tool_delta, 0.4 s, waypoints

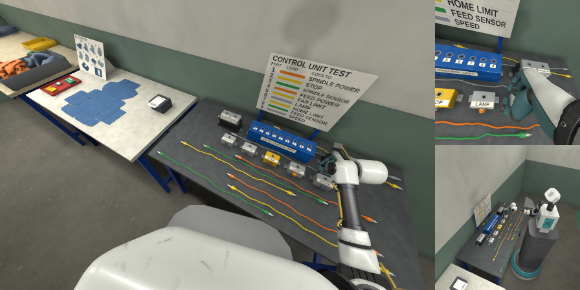R 470 607 314, -32 93 19, 74 12 66, 6, tips 18 32 106, 18 62 108, 6 43 74, -10 40 66, -21 39 60. Base. Head 15 54. Camera 731, 0 81 58, 100 0 0

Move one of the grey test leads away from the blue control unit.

R484574591490457480500t500500500m500501500r500500501l500500500 B500500500
